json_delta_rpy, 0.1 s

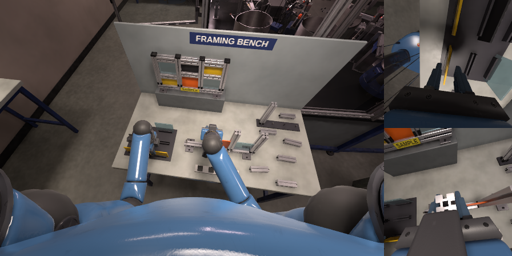R 496 -103 209, 70 -11 -71, -16 -99 0, 34. L 435 206 102, 0 0 -100, 99 -15 0, 32. Base. Camera 98 -1 909, 50 0 -86, -1 -100 0

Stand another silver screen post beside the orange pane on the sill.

{"right": {"position": {"x": 0.0, "y": 0.1, "z": -6.5}, "grip": 0.26}, "left": {"position": {"x": 0.1, "y": 0.0, "z": -11.8}}}
